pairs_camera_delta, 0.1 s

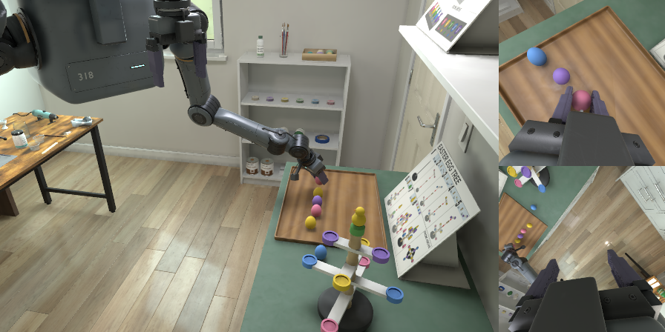R -149 -194 808, 1 88 48, -76 32 -56, 94. L 281 48 1476, 50 57 65, 53 40 -75, 35. Base. Camera 816, -1 -88 -48

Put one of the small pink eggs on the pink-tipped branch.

R: position x=+0 y=+0 z=+0 | L: position x=+1 y=-6 z=-35 rotation rx=+0.1 ry=+4.4 rz=+2.4 grip=-14
